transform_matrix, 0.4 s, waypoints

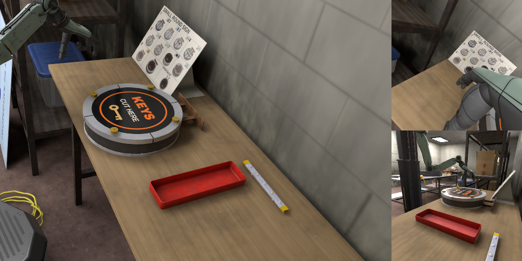R 568 177 136, 0 0 -100, 100 0 0, 115, tips 19 -13 147, 30 125 149, 8 126 150, -13 48 80. Base. Camera -54 -1223 908, 57 57 -59, 78 -61 16
matrix: 0.000 1.000 0.001 0.568 1.000 0.000 0.000 0.177 0.000 0.001 -1.000 0.136; gripper: 0.115; thumb: 0.019 -0.013 0.147; index: 0.030 0.125 0.149; middle: 0.008 0.126 0.150; ring: -0.013 0.048 0.080
base: 0.000 0.000 0.000

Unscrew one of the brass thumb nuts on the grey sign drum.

matrix: 0.000 1.000 0.000 0.569 1.000 0.000 0.000 0.177 0.000 0.000 -1.000 0.113; thumb: 0.019 -0.013 0.148; index: 0.031 0.125 0.149
